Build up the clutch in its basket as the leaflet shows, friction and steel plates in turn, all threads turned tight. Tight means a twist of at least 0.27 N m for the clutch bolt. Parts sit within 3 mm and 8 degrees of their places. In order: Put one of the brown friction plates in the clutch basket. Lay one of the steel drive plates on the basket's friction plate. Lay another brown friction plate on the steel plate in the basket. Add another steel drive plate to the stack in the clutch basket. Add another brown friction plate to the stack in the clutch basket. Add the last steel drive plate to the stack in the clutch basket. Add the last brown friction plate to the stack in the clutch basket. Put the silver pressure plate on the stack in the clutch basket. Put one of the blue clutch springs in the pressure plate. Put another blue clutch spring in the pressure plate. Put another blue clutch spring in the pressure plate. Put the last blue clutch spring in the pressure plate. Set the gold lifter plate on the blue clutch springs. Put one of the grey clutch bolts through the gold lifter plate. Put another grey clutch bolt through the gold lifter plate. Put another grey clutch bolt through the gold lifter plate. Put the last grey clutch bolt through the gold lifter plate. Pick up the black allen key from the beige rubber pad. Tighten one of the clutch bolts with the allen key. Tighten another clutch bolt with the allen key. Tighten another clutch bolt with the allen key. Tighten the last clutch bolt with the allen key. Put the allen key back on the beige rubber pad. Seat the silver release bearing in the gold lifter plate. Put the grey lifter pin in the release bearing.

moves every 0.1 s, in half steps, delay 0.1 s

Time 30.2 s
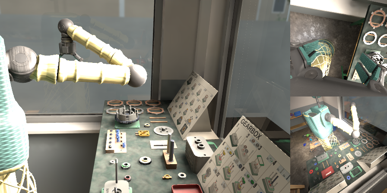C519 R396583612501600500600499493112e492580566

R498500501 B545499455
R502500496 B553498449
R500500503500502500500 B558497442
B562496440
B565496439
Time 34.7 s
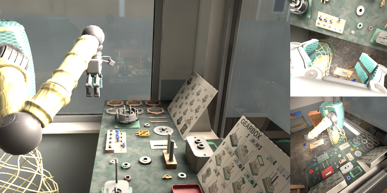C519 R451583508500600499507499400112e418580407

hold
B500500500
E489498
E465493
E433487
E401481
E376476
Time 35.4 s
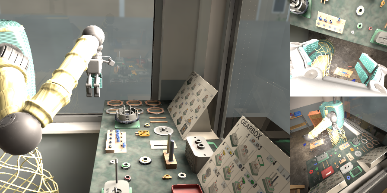C519 R451583508500600499507499400112e418580407

E363473
E363472
E377475
E402480
E437487
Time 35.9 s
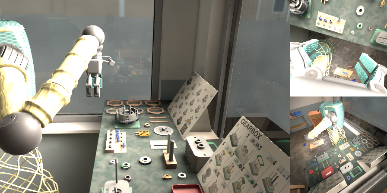C519 R451583508500600499507499400112e418580407

hold
hold
hold
hold
hold
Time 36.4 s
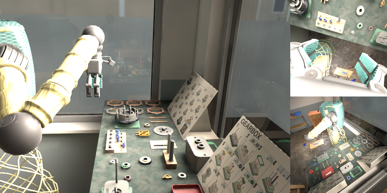C519 R451583508500600499507499400112e418580407

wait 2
B506500500
B516500500
B523500504
B521500507
hold
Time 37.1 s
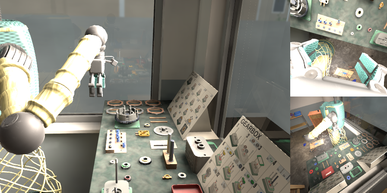C519 R456583510500600500506499400112e421581409

hold
hold
hold
hold
hold
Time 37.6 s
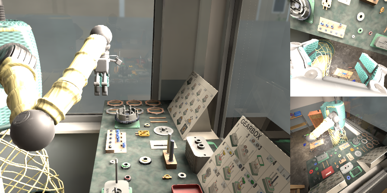C519 R458583513500600499507499400112e426580412

hold
hold
hold
hold
hold
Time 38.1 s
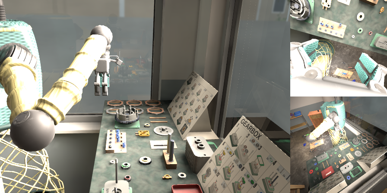C519 R459583513500600499507499400112e425580411

R499498504500498500500
R505498509500494500500
R511498512500492500500
R512496514498490500500
R516496518498486500500
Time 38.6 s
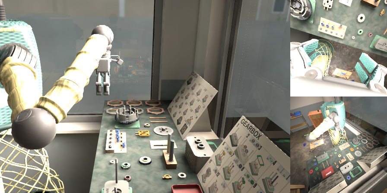C519 R460583514500600499511499401112e427579412

R519496525500482500500
R522496529500480500500e523456507
R526496534500476498500
R527498538498474500500
R529498542498472500500
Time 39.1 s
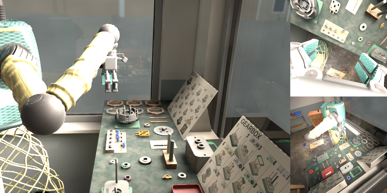C519 R466582521500600498529498404112e434568414

R530500548500470500500
R529504552500468498500
R531506557500466498500
R530508561500464500500
R530510565500462500500e548452545
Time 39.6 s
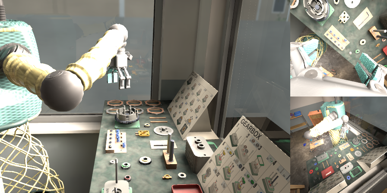C519 R474583535501600496556496417112e446553423

R527514568500462500500e552458551
R527520572502460500500e549460553
R524522574502460500500e549462557
R520522573502462500500e547466559
R516526575502462500500e546474561
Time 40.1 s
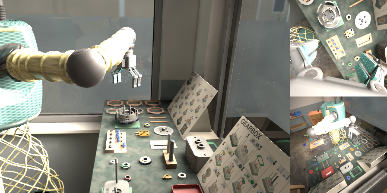C519 R482588554501600496582497443112e460540438

R515528573502462500500e543476558
R511530572504464501500e538476560
R509528570504466501500e536482559
R505528565502468500500e535488557
R502528561502472500500
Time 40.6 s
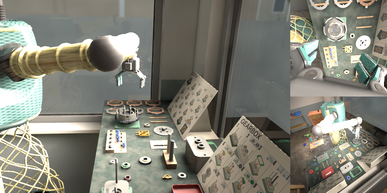C519 R486596574501600497597498476112e473532456

R501528555504474501500
R500526548504476501500
R496522542504478501500
R495518536502482500500
R498514528502488500500
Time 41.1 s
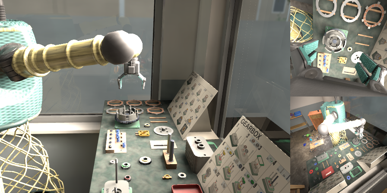C519 R487603588500600499600500501112e480530470

R497510522502490500500
R498506514
hold
hold
R498500500
